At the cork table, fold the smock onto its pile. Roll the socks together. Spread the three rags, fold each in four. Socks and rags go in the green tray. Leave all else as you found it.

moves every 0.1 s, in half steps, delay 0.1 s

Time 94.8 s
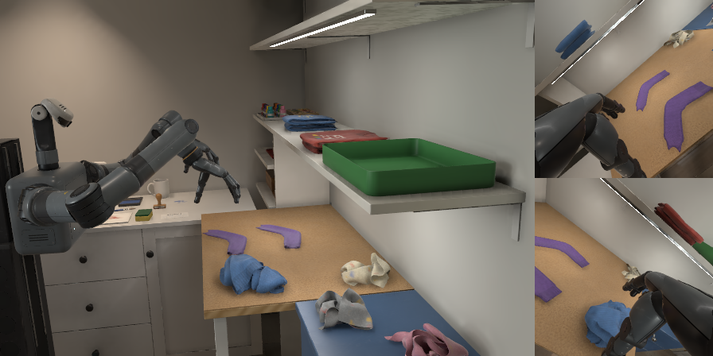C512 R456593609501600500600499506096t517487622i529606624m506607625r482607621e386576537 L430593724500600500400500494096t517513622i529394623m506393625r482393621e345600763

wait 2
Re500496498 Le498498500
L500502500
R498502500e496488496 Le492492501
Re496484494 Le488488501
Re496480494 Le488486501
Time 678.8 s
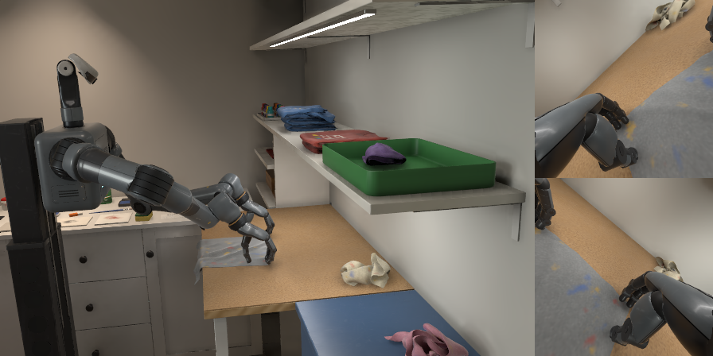C512 R485651628500600500600500509044t517517623i526577625m506577624r485578621e421568551 L486651692501600500400501501044t517483623i526423624m506423624r485423621e376620712

R500502500
hold
hold
Li500498501m500501501
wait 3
R502502500
R502504500 Li500498500
Lm500501500
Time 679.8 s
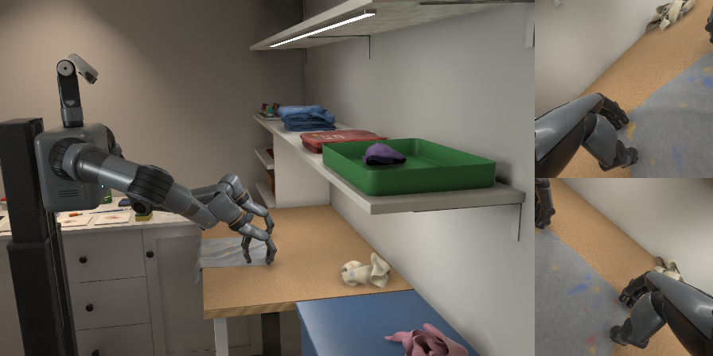C512 R486651628500600500600500509044t517517623i526577625m506577624r485578621e421568551 L486650692501600501400501501043t517483623i526424625m506423625r485423621e376620712

hold
L500506500
R500502502 Lm500500499
hold
Li500497500
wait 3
R504502500 L502506500
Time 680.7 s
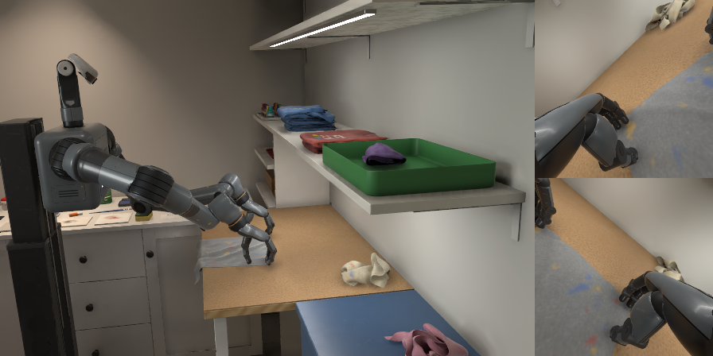C512 R485652629500600500600500509044t517517623i526577625m506577624r485578621e421569552 L486651692501600500400501501043t517483623i526423625m506423624r485423621e376620712

R508502499
R512502499 L504506500
R518504501500498500500 L508506501
R522504501 L510506501i500496500
R522504501500498500500 L510506501
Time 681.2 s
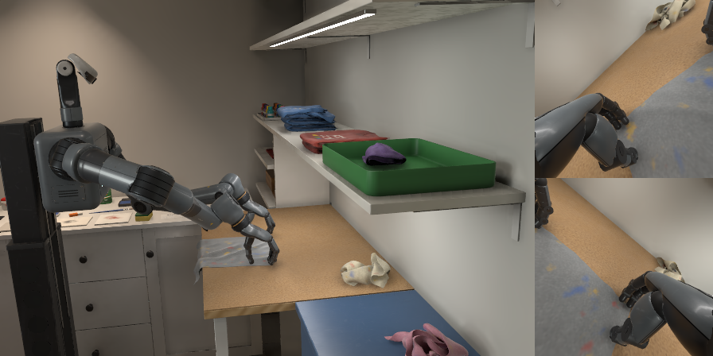C512 R488652629500600500599499510044t517516623i526576625m506576624r485578621e422569553 L487651692501600500400501501042t517483623i526425624m506423624r485423621e376620712

R522504501 L512506503i501494501m500500501
R524504500500498500500 L512504503i501493501
R524504500i500502500m500501500 L512506503m500499501
R524504500500498502500 L512506501
R524504500t501502500i500503500 L512506501i501494501
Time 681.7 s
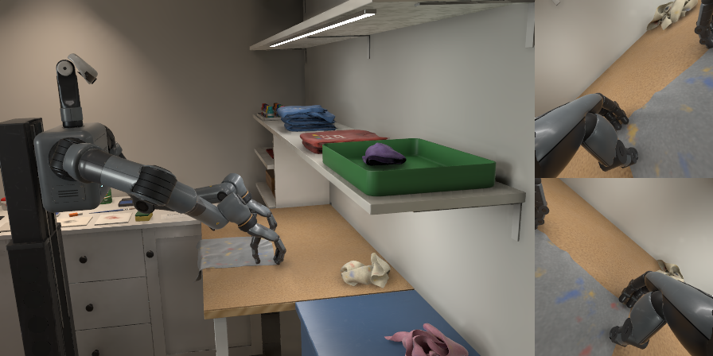C512 R493652629500600501599500512044t516515624i526575624m506576624r485578621e423569555 L489651692501600500400501501042t517483623i526424624m506424625r485423621e378619712

R524504502498498500500m500502501 L512506503m500497501
R522504501 L512506503
R520504501500498500500t500501500i500500501m500501500 L512506503i501493500m500497500
R518504499t500503500i500499500 L510506503
R516504499 L508506503
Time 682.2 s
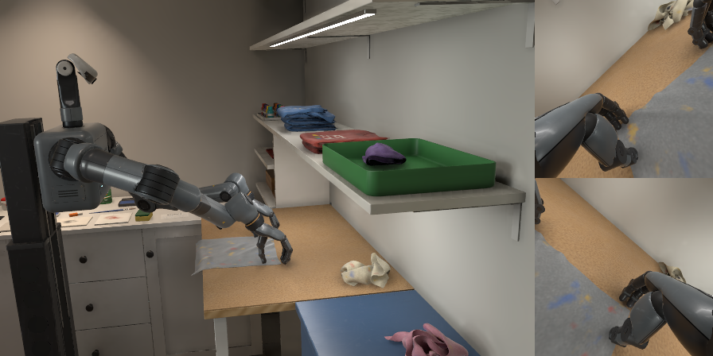C512 R499652629500600500599500514047t517515624i526577625m506578625r485578621e425569558 L491651692501600500400501501044t517483623i526423625m506423625r485423621e380617711

R512504499500498500500m500499500
R510504501t500505500 L506506500
R506504500
Li500496501
Rt500506499
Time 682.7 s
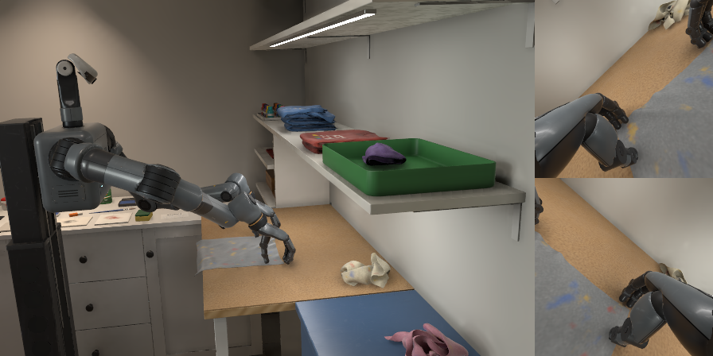C512 R501652629499600500599501515046t517514624i526577625m506577624r485578621e425569559 L492651692501600500400501501044t517483623i526422624m506422624r485423621e381617711

hold
hold
R502500500 L502502502
R502494500 L502496502m500500501
R502486500 L504490500m500501500
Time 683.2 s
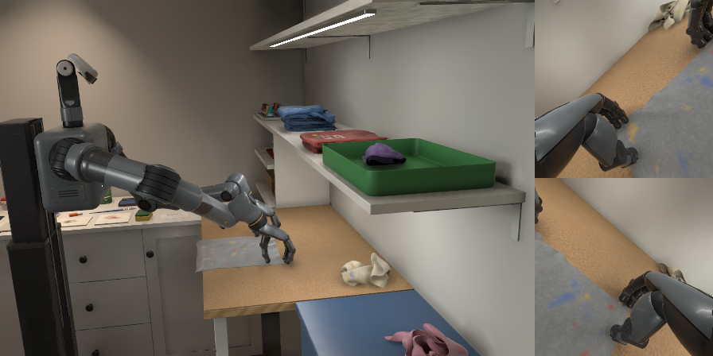C512 R501652629499600500599501515042t517519623i526577624m506577624r485578621e425569559 L492650692500600500400500501045t517483623i526422625m506421625r485423621e381617711

R500482500t500498500 L502482500i500498500
R500480500 L500478500i500503499
R500480500t500497500 L498478500i500504500m500501500
R500484500 L500484500i500504500
R500490500 L500490500i500502500
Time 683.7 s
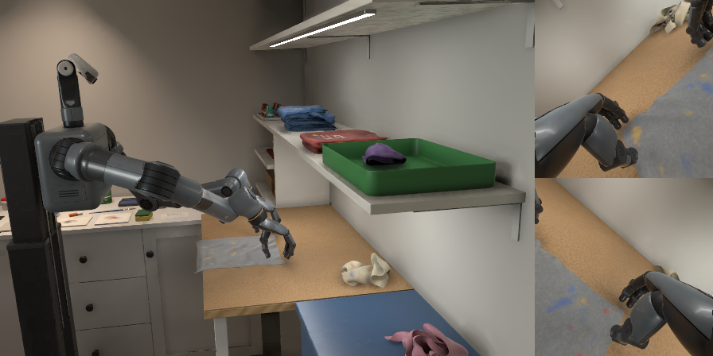C512 R501647629500600500599500515043t517518623i526577624m506577624r485578621e425567557 L492646692500600501400500501044t517483623i526422625m506423625r485423621e382616712

R500494500t500499501
hold
hold
hold
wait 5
R498504502500502500500 L500502500
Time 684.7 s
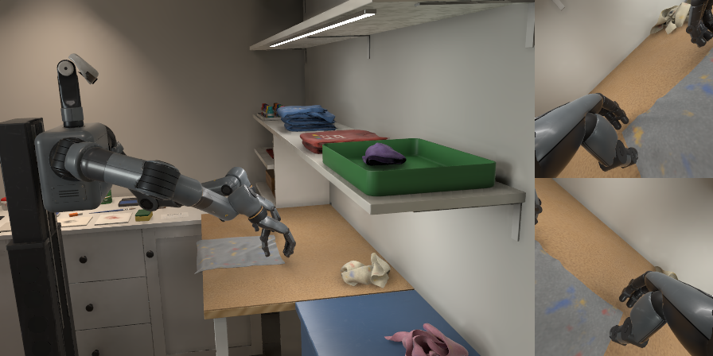C512 R501646629500600500599500515044t517516624i526577624m506577624r485578621e425566557 L492645692500600501400500501044t517483623i526423625m506423625r485423621e382616712

R494506502 L500506500500498500500
R490510503500504500500 L498510500
R488512503 L498512500500498500500
R486514505500504498500 L498512500498496500500
R488512505500506498500 L498512498
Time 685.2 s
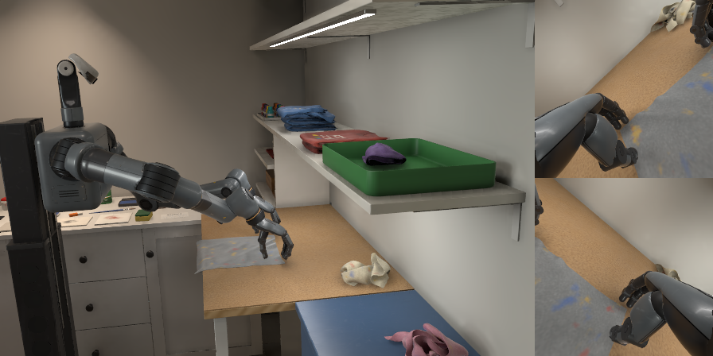C512 R499648630500600500599500512044t517516624i526577624m506577624r485578621e425568557 L492647692500600500400500499044t517483623i526423625m506423625r485423621e382617711

R490510503500504500500 L498510500500498500500
R494508502 L500506500
L500504500
R498502500
hold
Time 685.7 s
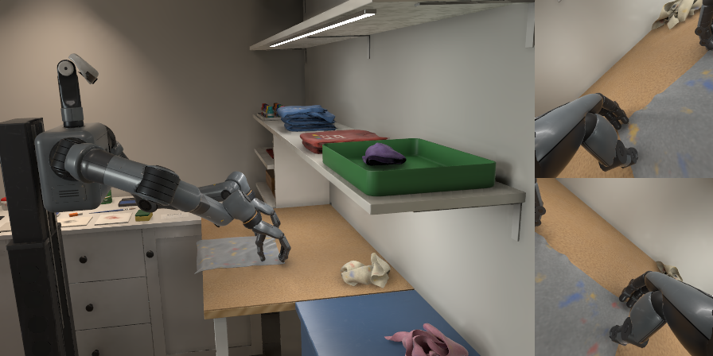C512 R497650630500600500600500510044t517516624i526577624m506577624r485578621e424570557 L492649692500600500400500498044t517483623i526423625m506423625r485423621e381617711

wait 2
R500500500 L500502500
R500502500 L500504500
R500504500 L498506500
R500504500 L498506500
L500506500
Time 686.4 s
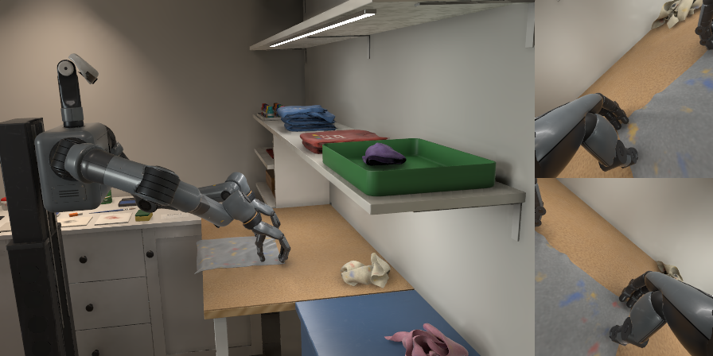C512 R497651630500600500600500510044t517516624i526577624m506577624r485578621e424570557 L492650692500600500400500498044t517483623i526423625m506423625r485423621e381617711

R500502500 L500506500
L500506500
Lm500499500
hold
Li500499500
L498506500
R500502500
R500504500 L500508500i500499500
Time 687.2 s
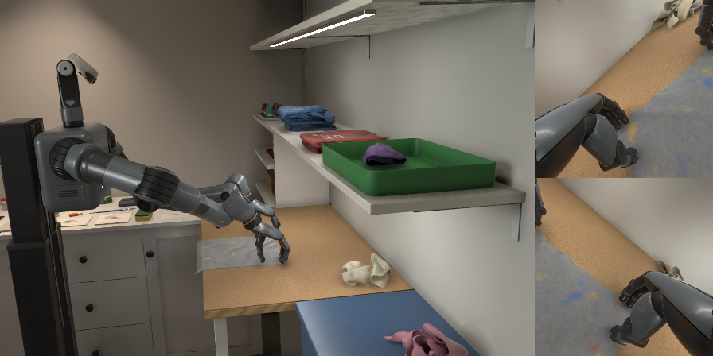C512 R497651630500600500600500510044t517516624i526577624m506577624r485578621e424570558 L492651692501600500400501498043t517483623i526424625m506424624r485423621e381617711

Li500499500m500499500
R500504500
Lm500498500
R502506500 L498508500
Li500498501
Rt500500499 Lm500499501
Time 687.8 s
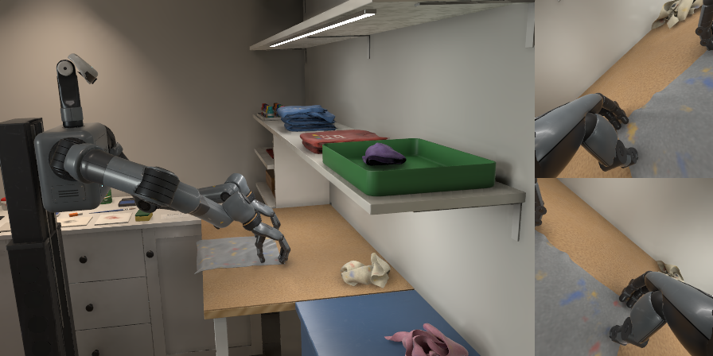C512 R497652630500600500600500510044t517516624i526577624m506577624r485578621e424571558 L492651692501600500400501498044t517483623i526423624m506423624r485423621e381617710

Rm500501500
L500510500m500501500
R500504500t500503500i500498500m500498500r500497500 Lt500498501i500503500m500503500r500503500
R498506500t500505500i500496500m500496500r500495500 L498510500t500496501i499506500m500505500r500505500
R494506500 L494510500t500496500m500505500
R492506499t500505500i500496500m500495500r500495500 L490510499t500495500i499506500m500505500r500505500
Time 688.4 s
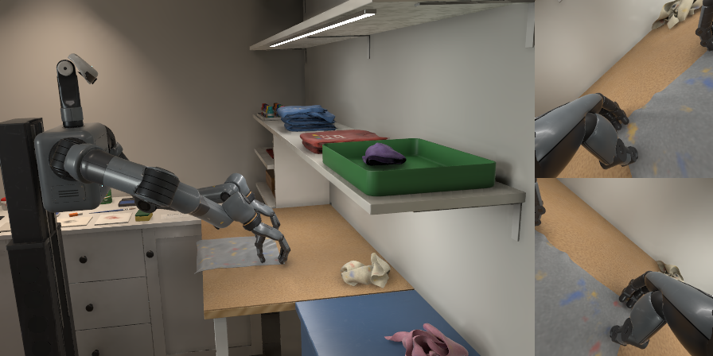C512 R497652630501600500600499510042t517517623i526576625m506575624r485574621e424571558 L492650692501600500400501498040t517481624i526424625m506425625r485426621e380618710

R492506499i500495500m500495500r500495500 L490510499t500495500i500502500m500505500r500505500
R492506499t500504500r500495500 L490510499i500503499m500505500r500505500
R490506499i500495500m500495500r500495500 L488510499t500496500m500505500r500505500
R490506497t500503500i499495500m500495500r500495500 L488510499t500495500i500503499m500505500r500505500
R490508497t501503500i499494500m500495500r500495500 L488510501t500496500i500501500m500505500r500505500
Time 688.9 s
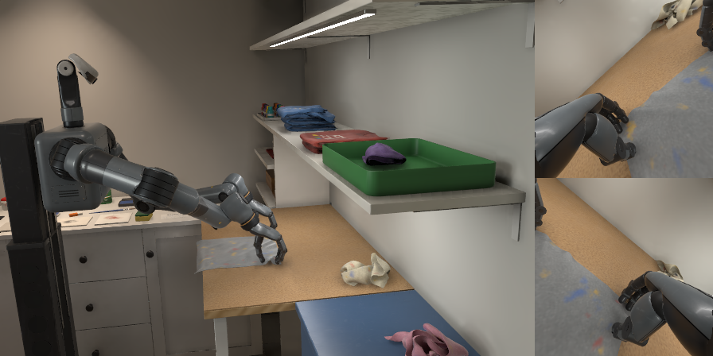C512 R495652630501600500600499510033t516522623i526574625m506570624r486568621e424571557 L490651692502600500400502498032t517475624i526422625m506432625r486432621e379618711

R490508499t500503500i499493499m500495500r500495500 L488510501t500496500m500506500r500505500
R488508499t500503500i500498499m500495500r500495500 L490510501t500496500i500501500m500506500r500505500
R488508499t500503500i500498499m500495500r500495500 L490510501t500496500m500502499r500505500
R490508499t500503501m500495500r500495500 L488512501t500496500i500501500r500505500
R492506499t500502501m500494500r500495500 Lt500496500r500505500
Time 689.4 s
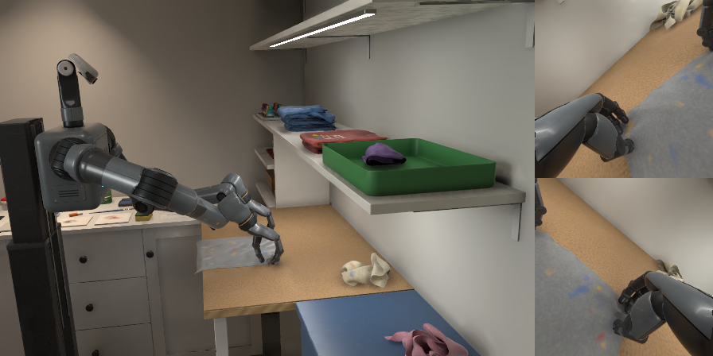C512 R493652630501600500600499510023t517528623i526572625m506563625r486559621e423571556 L489651692501600500400501498023t517468624i526422625m506434625r486441621e377619711

Rt500503500i500501500m500499499r500495500 Lt500496500m500501500r500505500
R496508498t500504500r500495500 Lt500497500i500501500r500505500
Rt500504500r500495500 Lt500496500i500501500r500505500
Rt500504500m500501500r500495500 Lt500496500r500505500
Rt500504500r500495500 Lt500495500i500500499r500505500
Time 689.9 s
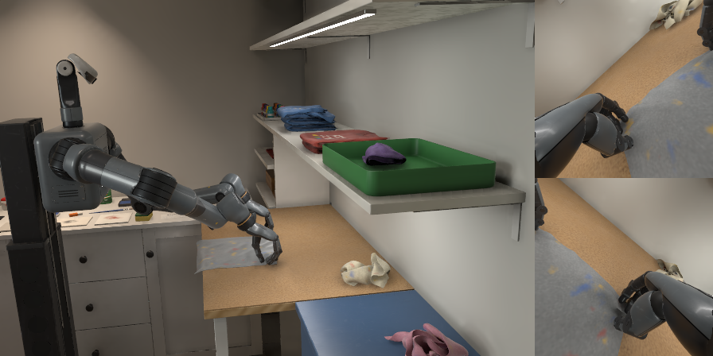C512 R492652630501600500600499510019t517533624i526573625m506562624r487552621e423571555 L488651692501600500400501498020t517463624i527419625m506435625r487448621e377620711

Rt500505500 Lt500495500
Rt500505500 Lt500494500
Rt500506499 L500510502t500497499i500501500m500502499r499493500
R504506498t501507498i500497500m500499500r499514500 Lt501486494i499508500m500506498r498482500
Rt502519493i499490498m500495498 Lt503475489i499515499m500509497
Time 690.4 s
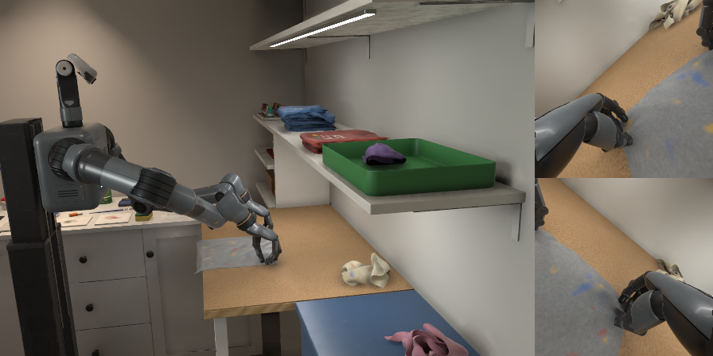C512 R492652630500600500600500510017t517535624i526573625m506562624r487548621e423571555 L487650692501600500400501498016t517460625i527419624m506435625r487451621e377619711

Rt504528487i499484496m500492497 Lt504469484i499518497m500510496
Rt503526487i499484496m500492497 Lt503478488i499516497m500508497
R498504500t503519490 Lt502484491m500509497
Lr500501500
Rm500492497r500499500
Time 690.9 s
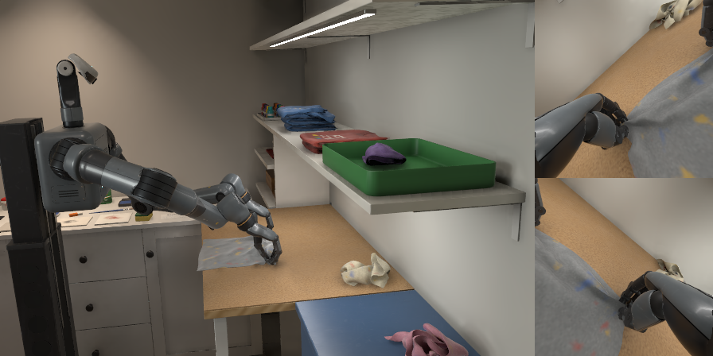C512 R492652630500600500600500510000t518549620i525565623m506560623r486562621e423571555 L488651692501600500400501498000t519443618i526428624m506437624r486434621e377620711

R500504498i499489497 Li499511498
R500498498500500498500t503518490 L498502502500500500500
R498492500500500496500 L496496502500500498500m500511496
R496484500501500492500 L496486502500500494500
R494476500501498490500m500492497 L494476500501502490500t502485491i499512497r500501500
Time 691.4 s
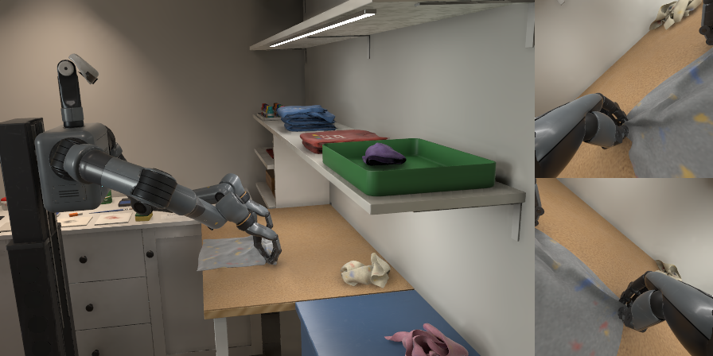C512 R492651630503600500599497510000t518550620i525564623m506559624r486561621e422571554 L487650692502600500400502498000t519443618i526429624m506438625r486436621e376620711

R488470499501498486500 L488470499501502486500
R482466499501498482500t502518490 L482466499501502484500
R478468501503498482500r500499500 L476468498501502482500
R474472498503498482500 L474472498499502482500
R474478498501498484500 L476478498499502484500
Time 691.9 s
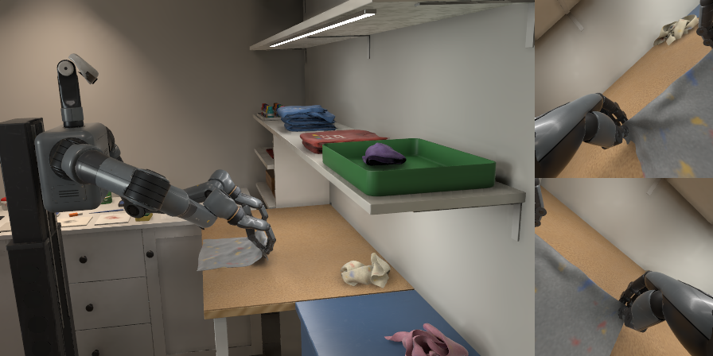C512 R489643630516599502598484511000t518550619i525564623m506559624r486560621e419570549 L484642692515599501401515500000t519443618i526429624m506438625r486436621e369623713

R476486498501498488500 L478484499501500488500
R482490499501500492500e493494487 L482490499501500492500
R488494499500500494500 L488492499498500494500
R494496502
L498500500
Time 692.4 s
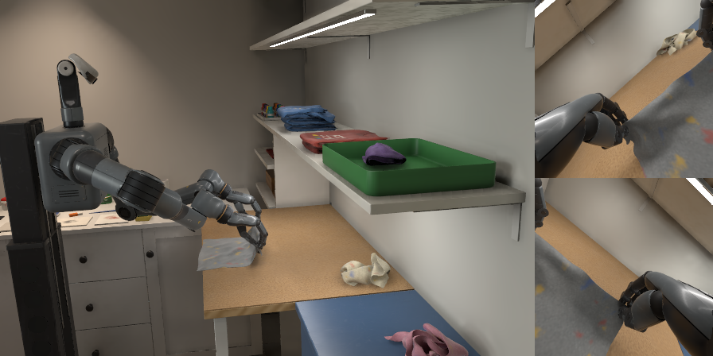C512 R483639629527596503595473512000t518550619i525565623m506559624r486560621e416570545 L479638691526596500404526500000t519443618i526429624m506438625r486436621e360626714

hold
hold
hold
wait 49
Le503494522
Le508482555
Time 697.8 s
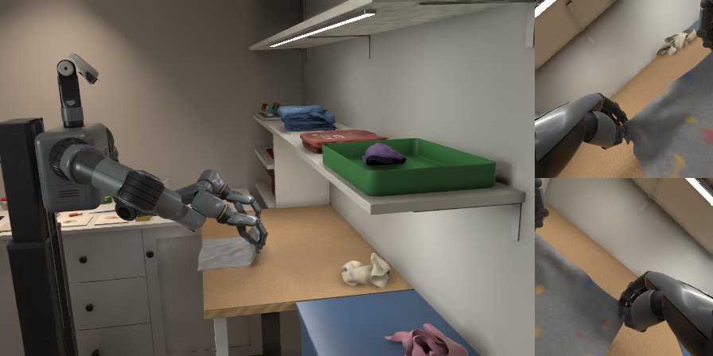C512 R483639629527596503595473512000t518550619i525565623m506559624r486560621e416570545 L479638691526597500403526500000t519443618i526429624m506438625r486436621e360626714

L502498502500500498500e511472571
Le515466571
Le517460569
Le518456565
L500498500e520452561
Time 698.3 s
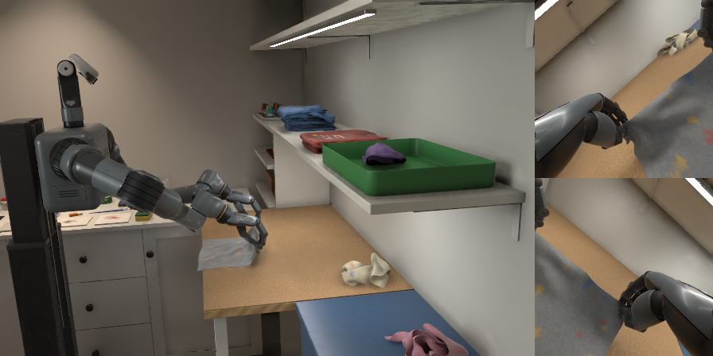C512 R483639630527596503595473512000t518550619i525565623m506559624r486560621e416570545 L479638691527596500404527500000t519443618i526429624m506438625r486436621e363618731

Le522450556
L500498502e521448550
R496500500500500498500 L496498502500502498500e510464533
R488500499502500494500 L492498499500502494500e493490516
R480500497503498490500 L484498499499502490500
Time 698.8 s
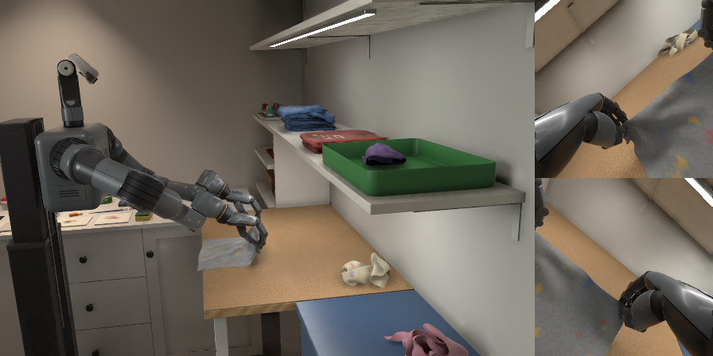C512 R484639629527596503595473512000t518550619i525565623m506559624r486560621e416570544 L479638692527596500404527500000t519443618i526429624m506438625r486437621e368606744

R474500496503498486500 L478498499499502488500
R468500498503498484500 L472498498501500482500
R462502497503498480500 L468498498501502478500
R460502497504498476500 L466500498500502476500
R460502497504496476500e483518489 L464502498500502476500
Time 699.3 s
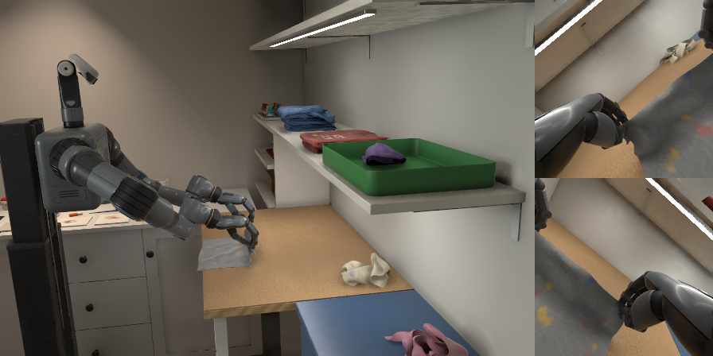C512 R477638629539592506591461513000t518550619i525565623m506559624r486560621e412574541 L473637691539592500408539502000t519443618i526429624m506438624r486437621e358609745

R460506495504496476500e484518493 L462506495500502474500
R462508495504496474500 L462508495498502474500
R462512495506496474500 L462512495498502474500
R464516496506496476500 L464516498500502474500
R464520496506498476500 L466520496500502474500e424530441
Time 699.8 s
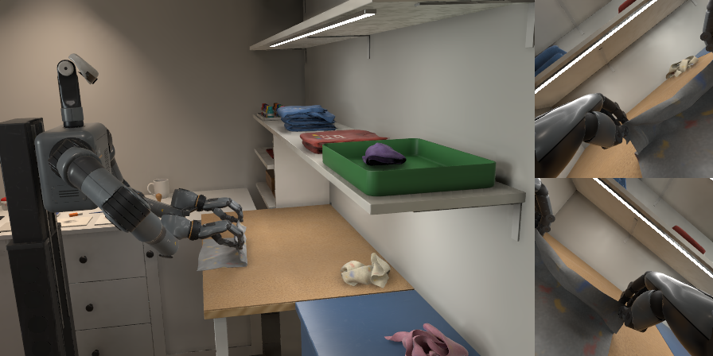C512 R466639628561579511577438514000t518550619i525565624m506559624r486560621e407580538 L463638690561579498421562503000t519443618i526429624m506438624r486437621e339616740

R466522496504498476500 L466524498500502476500e435520450
R468524496504498476500 L466530498499502478500e461500487
R470526498506500476500 L470534498497500478500
R474526498505500478500 L474530498497500478500
R480520499503500482500 L480522499499502482500
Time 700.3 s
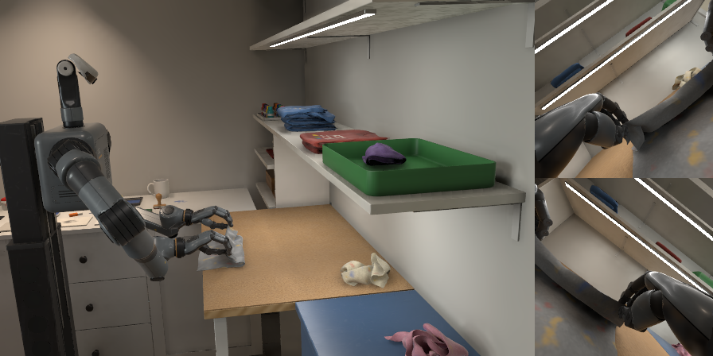C512 R457645627577562515561422512000t518550619i525565624m506559624r486560621e403590540 L455644689578563497437578503000t519443618i526429624m506438625r486437621e325619733

R486518499503500488500 L484516499499502486500
R490514499501500492500 L488512497499502490500
R492508499500500496500
hold
L500500500
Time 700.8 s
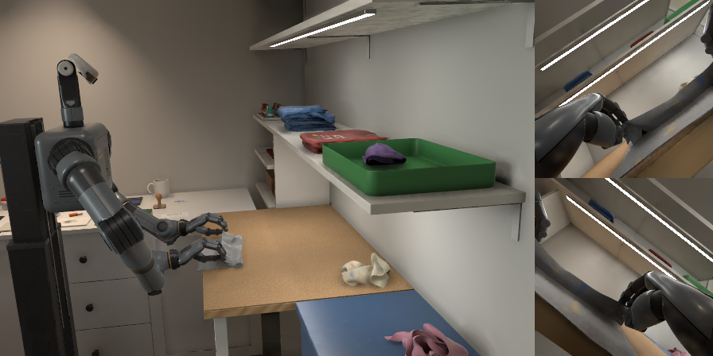C512 R454649627583553517552415510000t518551619i525565624m506559624r486560621e402595543 L451648689585553496447585503000t519443618i526429624m506438625r486437621e328616739

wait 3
R498498500t502515492m500493497r500501500 L498498500t501488493i499511497m500509496r500499500
R496494500t500501499i500495499m500499499r500505500e506494500 L496496502t499503500i499507499m500503498r500497500
R494494500t499481503i500503500m500508500r499509500 L494494502t498525505i500502500m500494500r499493500
R494494500t498472504i501507501m500512500r499509500 L494494500t497535506i500499501m500490500r499492500
R492496497t498471504i501509501m500513501r499508500 L492496499t497536505m500489501
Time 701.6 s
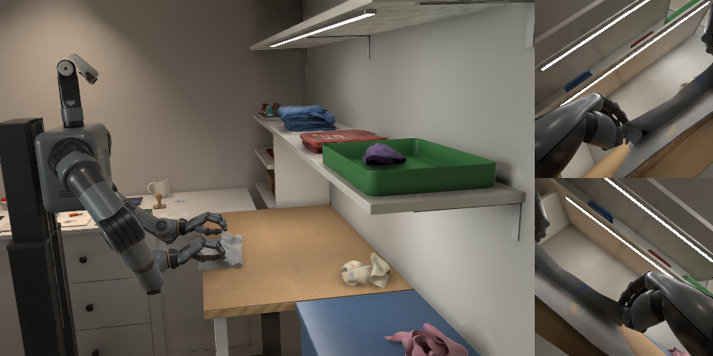C512 R453648627583553517552415510000t518547620i525564623m506561624r486564621e402594543 L450647689585553496447585503000t519447619i526431624m506438624r486433621e327615739

R492496497t499484502i500505501m500507501 L492496499t499518501m500494500
R492496499 L494496500t500506500m500498500
R494496500t500499500 L494496500
R494498500m500499500 L492496499
R492498499t500501500 L492498499
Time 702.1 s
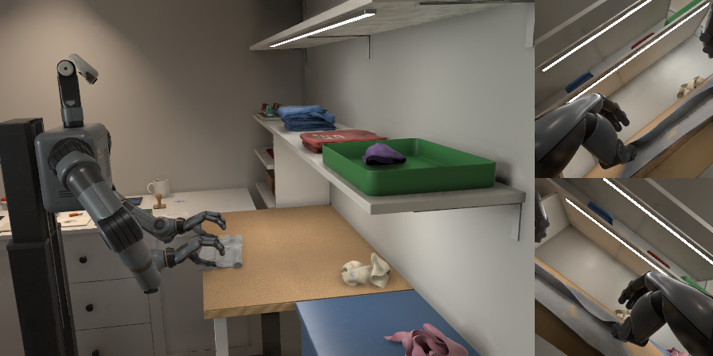C512 R451647626583553517552415510036t516521624i526572625m506573625r485572621e402594542 L448646689585553496447585503035t517479623i526428625m506428624r485428621e325615739

R492498501 L492498499
R492498501 L492498497
R492498499 L492498499
R492498499 L492498499
hold
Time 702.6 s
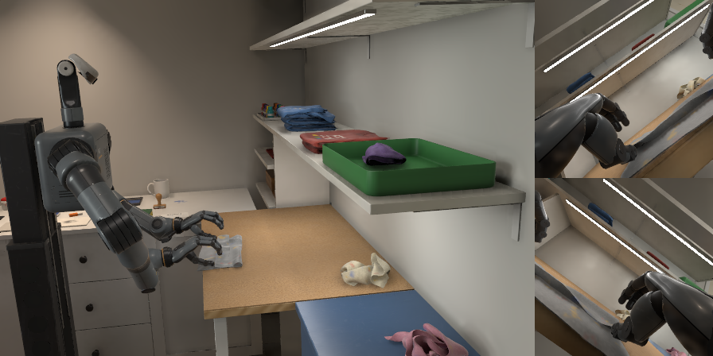C512 R449646626583553517552415510034t516522624i526572625m506572625r485572621e401594542 L446645689585553496447585503035t517479624i526428625m506428625r485428621e323614740

hold
hold
R496500500 L496500500
R490498499 L490500499
R484498499 L484498499
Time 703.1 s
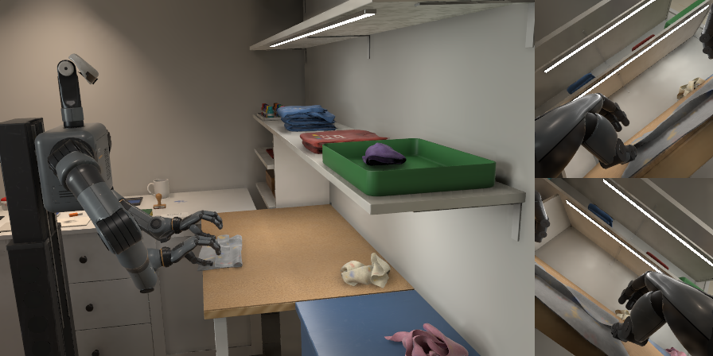C512 R448646626583553517552415510034t516522624i526572625m506572625r485572621e401594541 L445645689585553496447585503035t517479624i526428625m506428625r485428621e323614740

R480498499 L480498499
R476498498 L476498498
R472498498 L474498498e478492501
R470496498 L472496498e476490500
R470496498 L470494498500500498500e478488503
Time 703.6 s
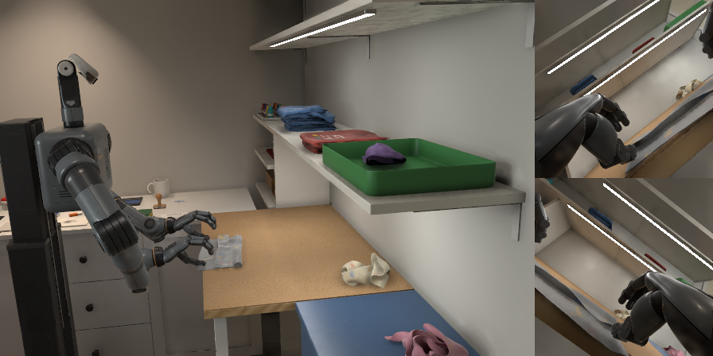C512 R441646626583553517552415510034t516522624i526572625m506572625r485572621e399595540 L439645688585553496447585503035t517479624i526428625m506428625r485428621e318612741

R470496498 L470496498
R470494498 L472494498
R472490498e498500498 L472492500
R474488496 L472488500
R476484494 L474484502
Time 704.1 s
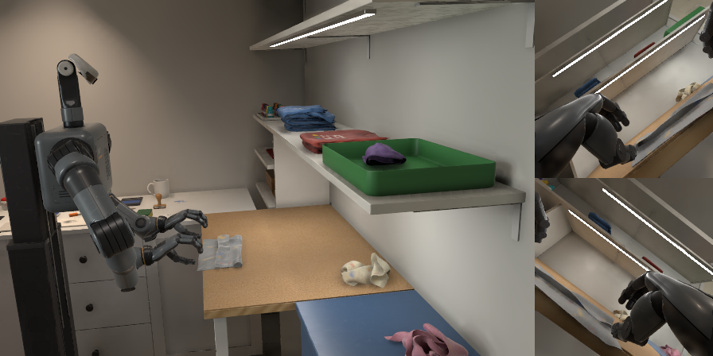C512 R434644626583553517552415510034t516522624i526572625m506572625r485572621e397596539 L431643688585553496447585503035t517479624i526428625m506428625r485428621e313608742

R476484494 L476482502
R476482494 L478482503
R478480495 L480480505
R484482493 L482482505
R488484495 L486486503
